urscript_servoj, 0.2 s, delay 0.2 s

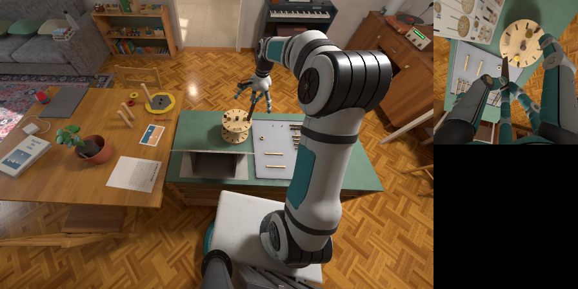R joints -13 30 86 0 64 33, 636 138 365, 0 0 -100, 94 -34 0, 3, tips 0 -9 146, 89 -29 145, 5 8 146, -7 8 147, -90 -29 145. Torso joints 805. Base. Camera 9 202 935, 50 10 -86, 20 -98 0
servoj([-0.2301, 0.5189, 1.5035, 0.0065, 1.1163, 0.5746])
rq_move(250)
set_thumb([0.000, -0.009, 0.146])
set_index([0.089, -0.029, 0.145])
set_middle([0.005, 0.008, 0.146])
set_ring([-0.007, 0.008, 0.147])
set_little([-0.090, -0.029, 0.145])
set_torso([0.805])
set_base([0.000, 0.000, 0.0000])

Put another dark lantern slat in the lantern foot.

servoj([-0.2185, 0.6061, 1.4451, 0.0058, 1.0857, 0.3011])
rq_move(255)
set_thumb([0.000, 0.003, 0.138])
set_index([0.090, -0.029, 0.145])
set_middle([-0.002, -0.002, 0.139])
set_ring([0.001, -0.001, 0.141])
set_base([0.000, 0.000, -0.0001])
